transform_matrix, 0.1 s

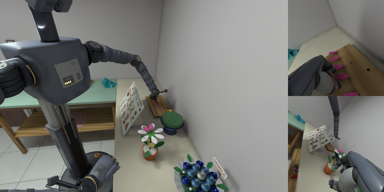R 441 -181 252, 0 42 -91, 0 91 42, 18, tips 15 24 124, 15 70 125, 6 44 74, -10 40 66, -22 39 59. L 394 643 68, 14 18 -97, 57 -82 -7, 5, tips 15 -32 125, 15 -61 126, 6 -43 71, -10 -41 63, -21 -39 57. Base. Camera 664 -408 802, -30 79 -53, 92 38 5
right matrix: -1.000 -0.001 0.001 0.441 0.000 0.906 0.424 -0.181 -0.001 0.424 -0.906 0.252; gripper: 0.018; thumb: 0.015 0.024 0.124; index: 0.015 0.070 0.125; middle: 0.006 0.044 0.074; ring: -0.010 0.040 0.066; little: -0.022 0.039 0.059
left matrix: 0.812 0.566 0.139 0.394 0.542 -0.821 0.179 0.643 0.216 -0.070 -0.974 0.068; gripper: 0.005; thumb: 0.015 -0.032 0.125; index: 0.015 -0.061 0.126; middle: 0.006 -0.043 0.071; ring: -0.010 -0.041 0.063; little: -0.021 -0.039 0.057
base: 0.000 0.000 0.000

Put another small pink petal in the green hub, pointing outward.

right matrix: -1.000 -0.001 0.001 0.441 0.000 0.906 0.424 -0.181 -0.001 0.424 -0.906 0.251; gripper: 0.017; ring: -0.010 0.040 0.065
left matrix: 0.849 0.520 0.096 0.403 0.499 -0.848 0.180 0.635 0.175 -0.105 -0.979 0.082; gripper: 0.000; thumb: 0.015 -0.035 0.124; index: 0.016 -0.058 0.125; little: -0.021 -0.039 0.058
